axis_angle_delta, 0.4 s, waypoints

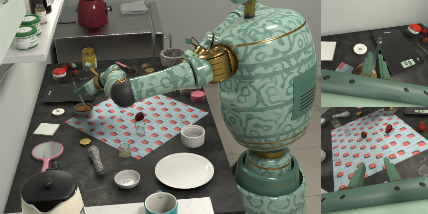R 432 32 106, 22 80 -56, 97 -26 0, 44. L 687 373 95, 84 21 -50, 25 -97 -1, 11. Base. Camera -746 1470 1016, 58 -65 -49, -76 -65 -3

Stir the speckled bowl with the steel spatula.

right position: 0.0 0.0 0.0
left position: 1.9 1.9 0.0; rotation: -0.95 -0.23 -0.23 0.1; gripper: 0.7
base: 0.0 0.0 0.0
